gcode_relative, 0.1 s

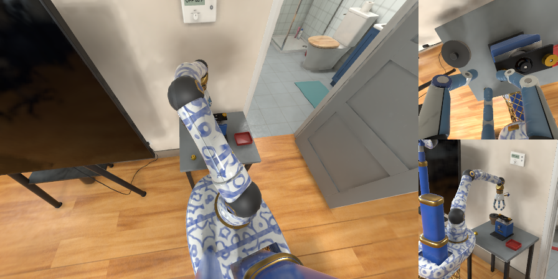R 601 -43 882, 1 0 -100, -89 -47 -1, 37, tips 0 -30 146, 22 12 145, -21 12 146. Base. Camera 7 127 1476, 53 -19 -83, -34 -94 0

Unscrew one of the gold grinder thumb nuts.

G91 G1 X-6.7 Y-7.3 Z-1.2 A-0.5 B0.0 C-11.3 S26.8
M100 (thumb) 0.0 7.1 -1.9
M100 (index) -8.5 -5.9 -3.0
M100 (middle) 9.3 -4.9 -3.1
